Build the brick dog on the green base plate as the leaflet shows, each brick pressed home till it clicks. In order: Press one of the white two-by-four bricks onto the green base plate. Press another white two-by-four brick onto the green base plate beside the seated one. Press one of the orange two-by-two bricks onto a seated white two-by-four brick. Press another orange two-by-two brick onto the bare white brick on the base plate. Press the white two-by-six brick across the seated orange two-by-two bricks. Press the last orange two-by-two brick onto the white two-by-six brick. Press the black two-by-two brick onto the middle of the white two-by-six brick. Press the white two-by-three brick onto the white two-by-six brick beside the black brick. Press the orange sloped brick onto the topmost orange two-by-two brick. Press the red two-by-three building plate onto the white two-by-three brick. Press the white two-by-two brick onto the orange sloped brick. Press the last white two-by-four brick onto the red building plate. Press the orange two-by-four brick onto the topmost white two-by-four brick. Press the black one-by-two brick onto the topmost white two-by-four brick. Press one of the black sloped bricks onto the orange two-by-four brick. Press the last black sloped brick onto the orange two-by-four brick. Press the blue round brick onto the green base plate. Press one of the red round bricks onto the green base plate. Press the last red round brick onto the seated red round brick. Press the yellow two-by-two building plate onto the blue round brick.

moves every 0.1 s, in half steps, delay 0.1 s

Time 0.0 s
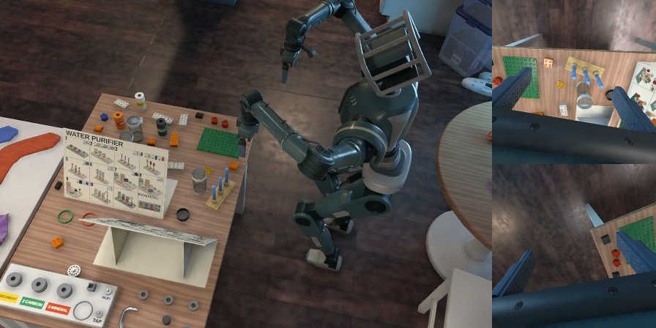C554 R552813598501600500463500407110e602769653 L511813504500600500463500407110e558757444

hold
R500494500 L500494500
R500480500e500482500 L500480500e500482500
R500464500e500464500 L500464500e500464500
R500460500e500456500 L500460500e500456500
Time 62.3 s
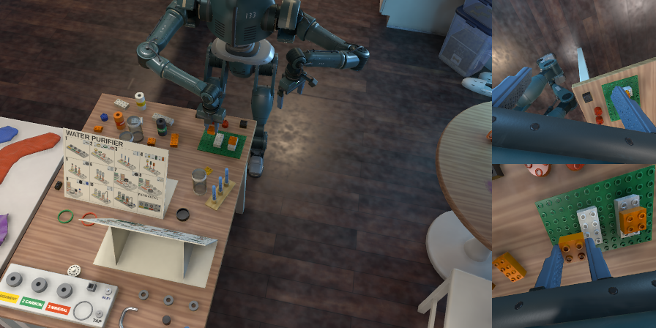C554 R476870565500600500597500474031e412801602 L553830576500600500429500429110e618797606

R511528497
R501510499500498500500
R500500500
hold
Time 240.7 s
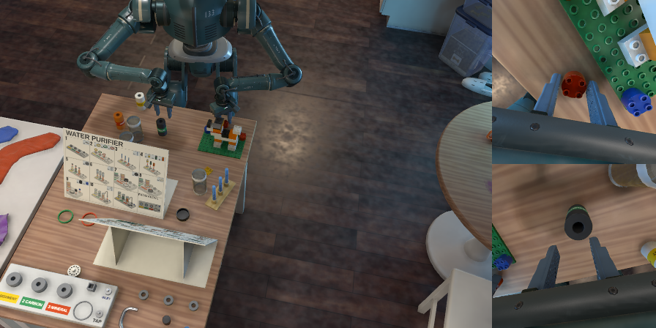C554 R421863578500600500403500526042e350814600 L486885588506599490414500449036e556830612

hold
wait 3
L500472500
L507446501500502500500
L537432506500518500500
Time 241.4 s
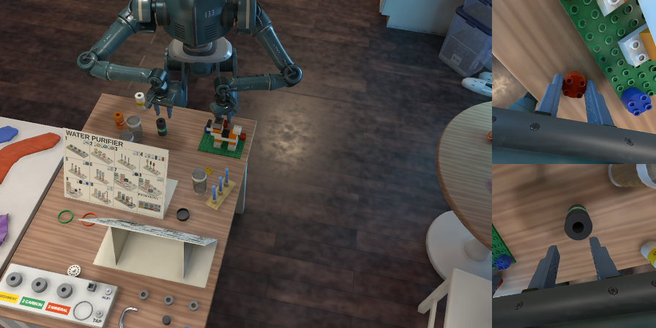C554 R421863578500600500403500526042e350814600 L486884588506599490414500449030e556830612

L574436510501538501500
L595456493501558501500
L592480469503570500500
L558496429500572500500
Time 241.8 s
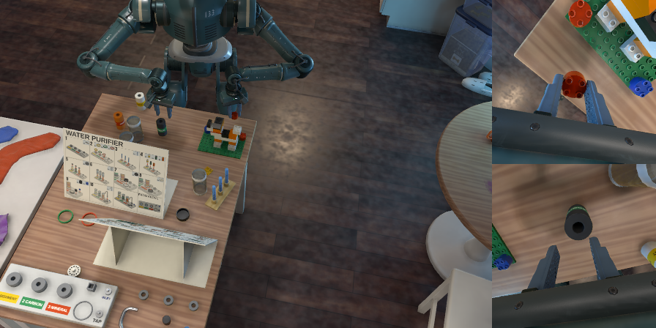C554 R421863578500600500403500526042e350814600 L499871589503599489404500472030e569818618

L523504400500564500500
L501520415499546499500
L497536449497528500500
L499530480497512500500
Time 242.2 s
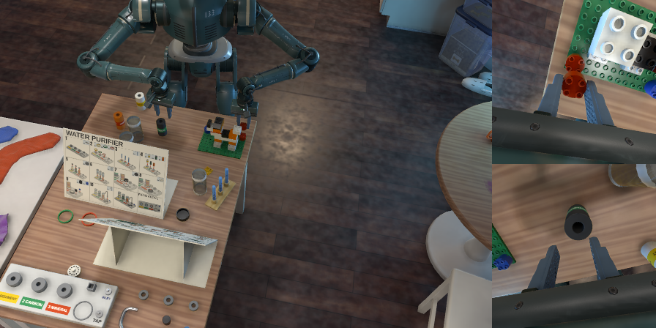C554 R421863578500600500403500526042e350814600 L507872572498599489401500516030e571813618

L500512494
hold
hold
L499504501501500501500
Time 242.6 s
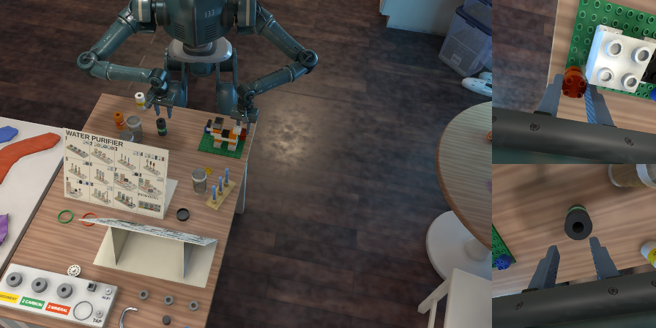C554 R421863578500600500403500526042e350814600 L507876570497599488402500521030e570815618

L497508500
L499510499
L500510500
L501508501
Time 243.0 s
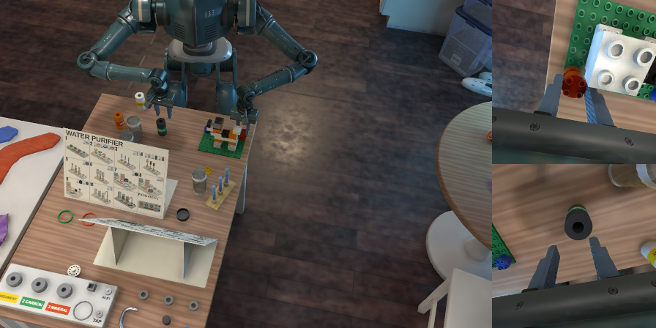C554 R421863578500600500403500526042e350814600 L506877570497599488402499521030e570815618

L500508500
L500510500
L500514500
L499518501
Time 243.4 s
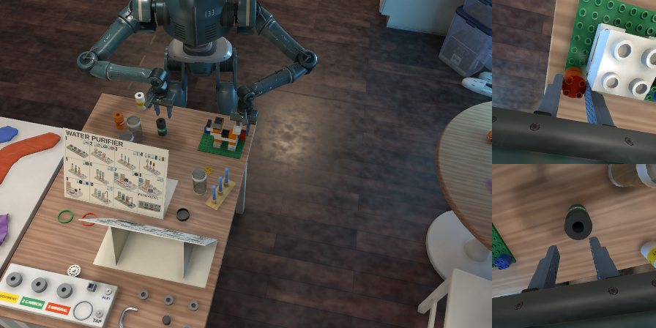C554 R421863578500600500403500526042e350814600 L506878570497599488402499521030e570816618

L499520501
L500518503
hold
hold
L499510501501500501512
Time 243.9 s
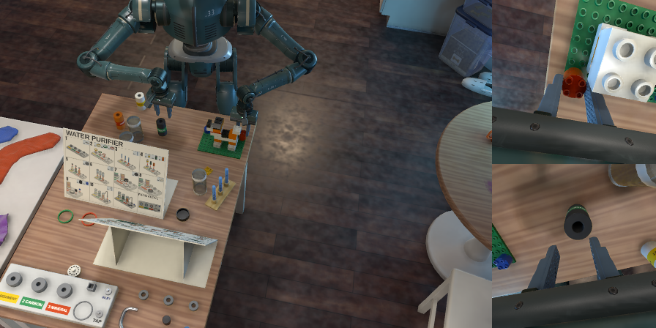C554 R421863579500600500403500526042e350814600 L506879570497599488402500521030e570816618

L499504501
L500502500
hold
hold
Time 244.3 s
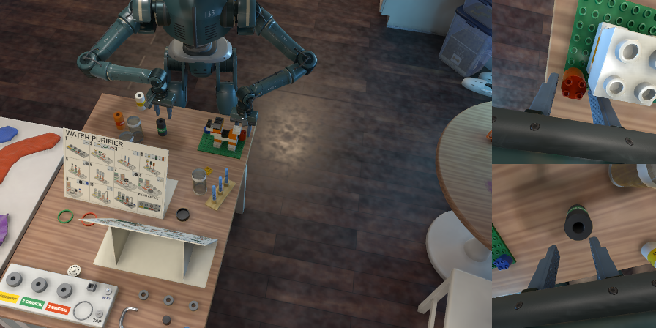C554 R421863578500600500403500526042e350814600 L506880570497599488402499521042e570816618

L500498500
hold
hold
hold
L500478500500500500506
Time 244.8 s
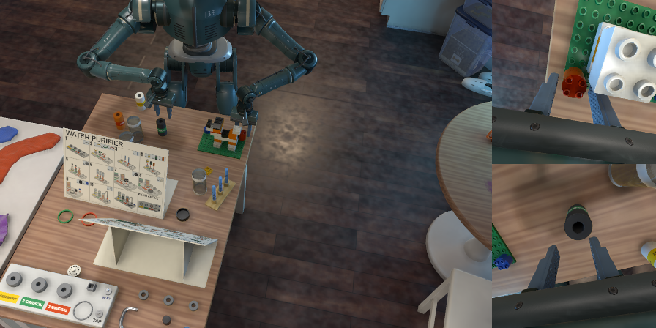C554 R421863578500600500403500526042e350814600 L506879570497599488402499521042e570816618

L500450500
L499414499
L499392499
L498380487501494501500
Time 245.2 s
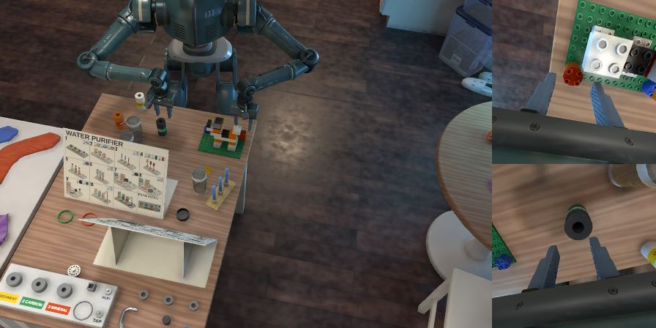C554 R421863578500600500403500526042e350814600 L506867570497599488402499521048e571813617

L496386472503484500500e488456465
L489426437503468500500e464472447
L482472406503454500500e447488436
L476522395503446500500e436508437
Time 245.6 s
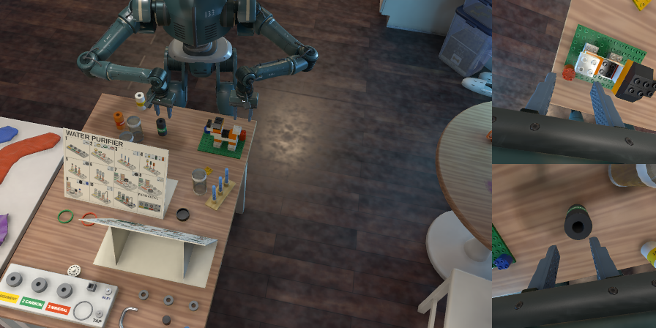C554 R421863578500600500403500526042e350814600 L505847560498599489400499505048e568805610

L470550398501444499500e424522440
L455566409501444499500
L440570420499444499500
L425572433499444499500
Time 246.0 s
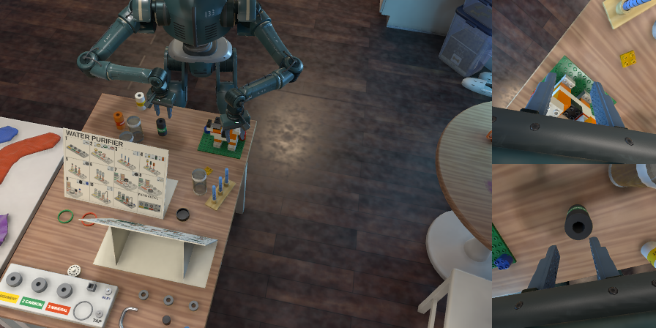C554 R421863578500600500403500526042e350814600 L498855542502600491405499470048e552808598

L413570444497444497500
L405568456497446497500
L406564467497450497500
L422552476497458497500
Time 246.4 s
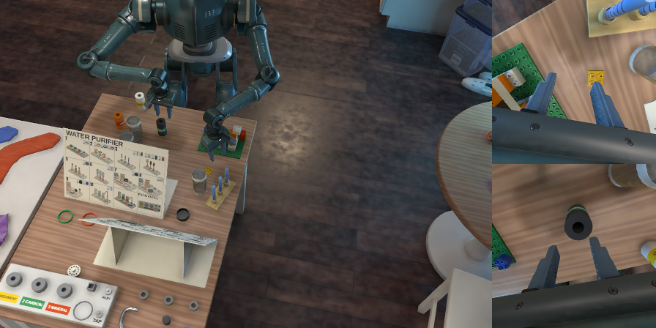C554 R421863578500600500403500526042e350814600 L479871529507599493427501432048e529813589

L444536482496470499500
L470520489497484500500
hold
L499502499
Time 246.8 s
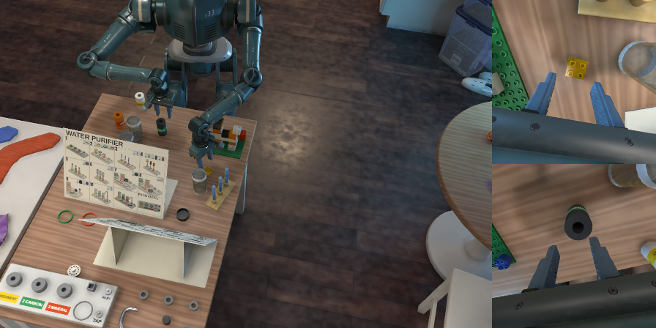C554 R421863578500600500403500526042e350814600 L469877526509599493441500419048e512815587

hold
L500504500
L501520499499500499500
L501538496
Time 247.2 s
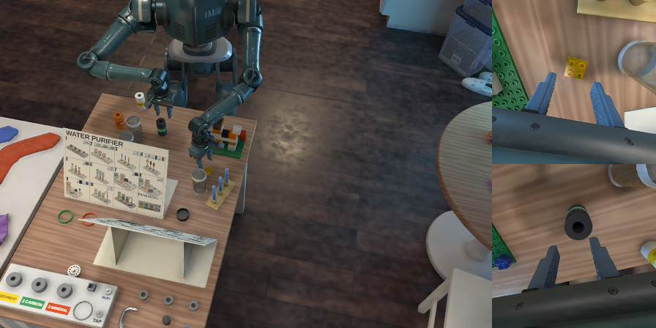C554 R421863578500600500403500526042e350814600 L469877526509599493441500420048e512816587

L503548494
L504546496500502500500
L503530497
hold
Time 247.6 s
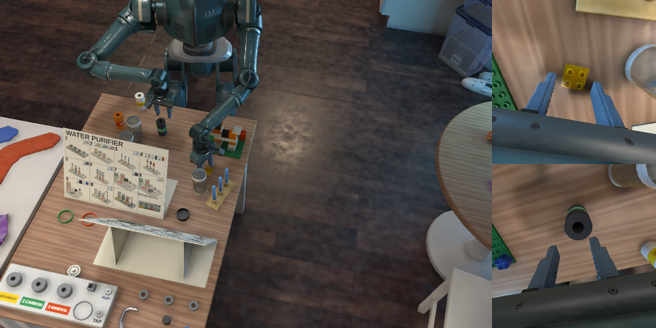C554 R421863578500600500403500526042e350814600 L469887525510599493440500420048e509818588

hold
hold
L500500500500500500460
L500500500500500500460
L500500500500500500460
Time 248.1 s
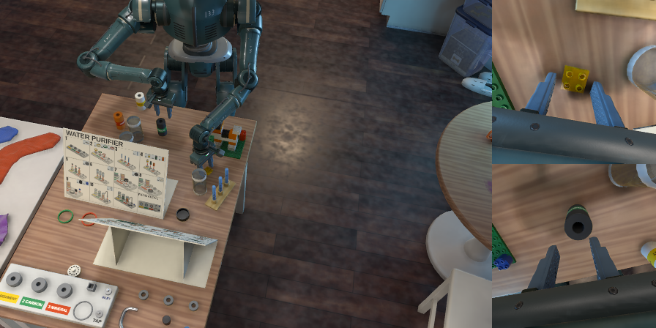C554 R421863578500600500403500526042e350814600 L469887525510599493440500420048e508819589

L500500500500500500464
hold
hold
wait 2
L500478500
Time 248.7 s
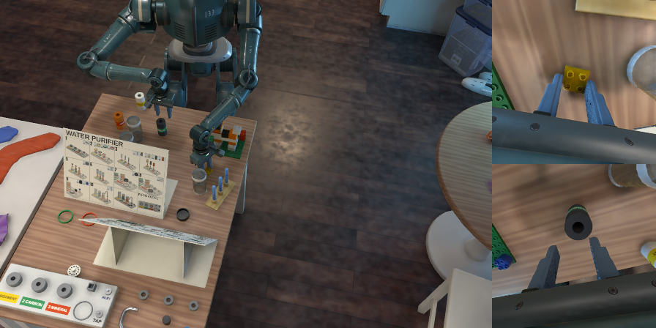C554 R421863578500600500403500526042e350814600 L469887525510599493440500420031e508819589

L496456504500498500500
L481438524500494500500
L464434549500488500500e529484494
L446452572500482500500
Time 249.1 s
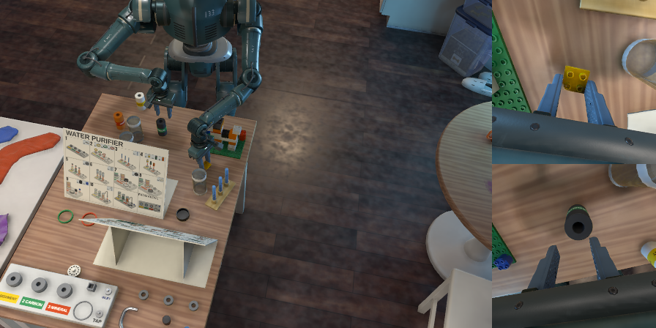C554 R421863578500600500403500526042e350814600 L467878528510599492442499418031e511817588

L437476591503478500500
L446492605503474500500
L467494615500472500500
L499498618500472500500
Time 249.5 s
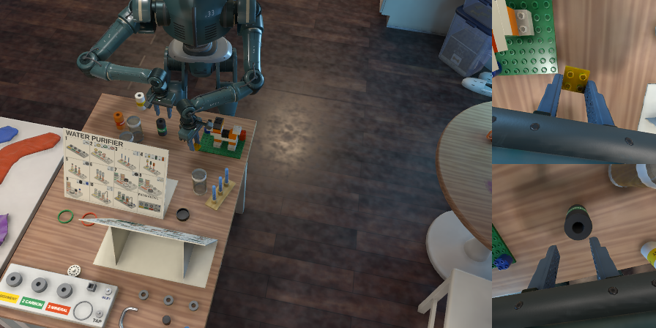C554 R421863578500600500403500526042e350814600 L456872548511599494457499410031e514819588

L526500615501474501500e561524519
L546504608503474500500e574498513
L551510599503478500500e572490513
L538526569503484500500e549502514
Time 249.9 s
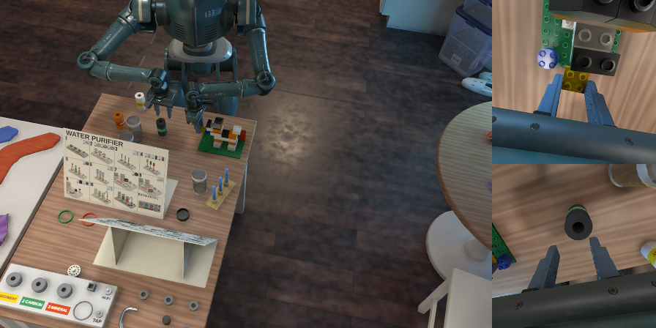C554 R421863578500600500403500526042e350814600 L462872571511599496474499403031e526823592

L521538540
L508528515501496499500
hold
L500502500
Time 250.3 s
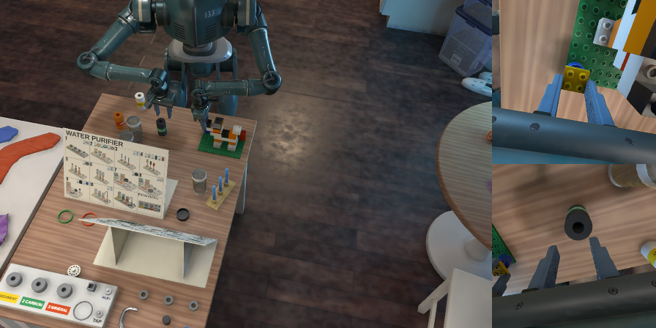C554 R421863578500600500403500526042e350814600 L466877579512599497480500402031e533825595

hold
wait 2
L501504499
L501508499500502503500
L501510499
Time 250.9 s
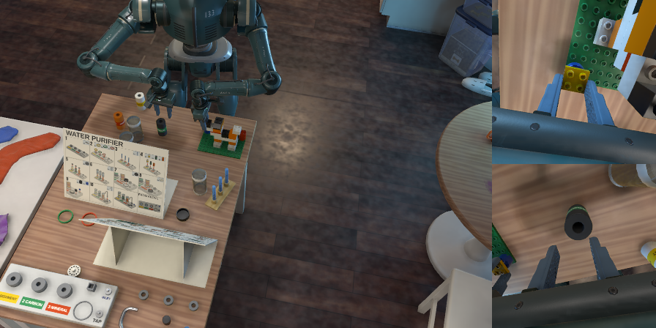C554 R421863578500600500403500526042e350814600 L466878578512599497479500402031e533825595

L500508500
L499508499
L499510499
L500510500
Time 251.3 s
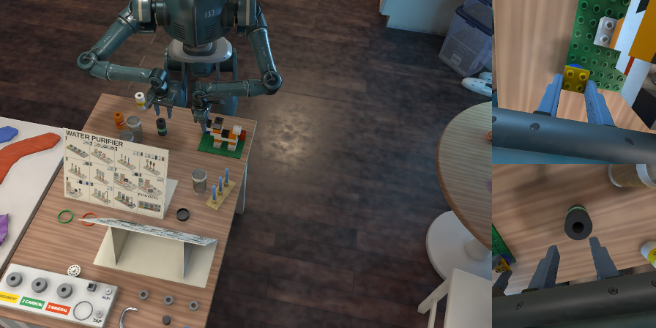C554 R421863578500600500403500526042e350814600 L466880578511599497479500402031e534826595

L500514500
L501518501
L501518501
L501516501
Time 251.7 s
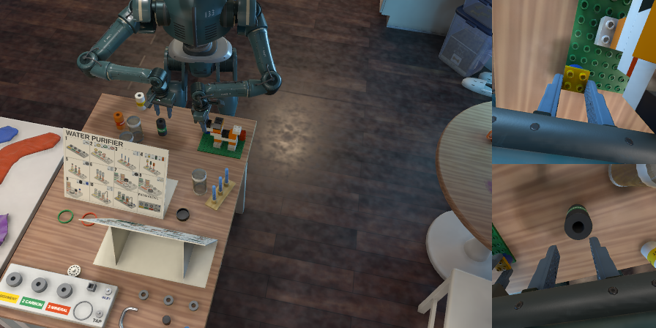C554 R421863578500600500403500526042e350814600 L466881578511599497479499402031e533826596

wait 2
L501510501500500500511
L501504501
L500500500
hold
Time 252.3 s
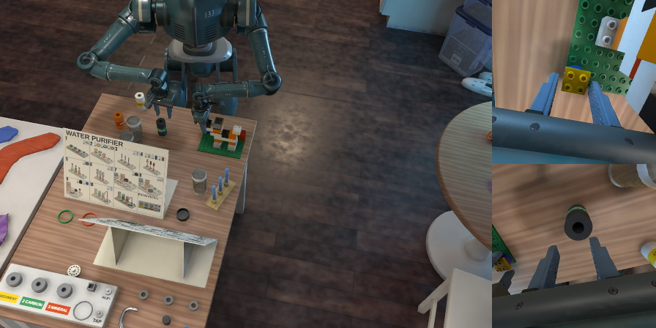C554 R421863578500600500403500526042e350814600 L466881578511599497479500402042e533826596

hold
hold
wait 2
L499476504500500500538
L498450514
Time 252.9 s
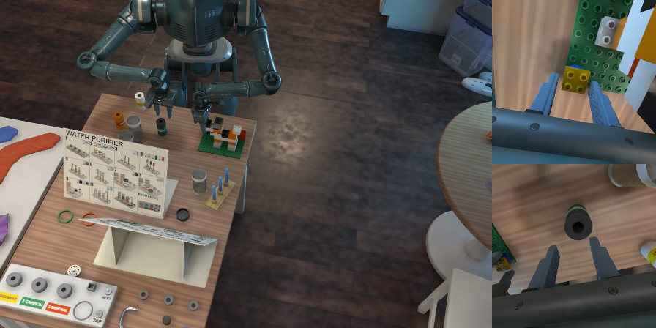C554 R421863578500600500403500526042e350814600 L466881578511599497479499402042e533826596

L494426540500498503500e509462484
L491412567500496506500e513426471
L495406584502494507500e515406468
L505404588502492507500e517404475
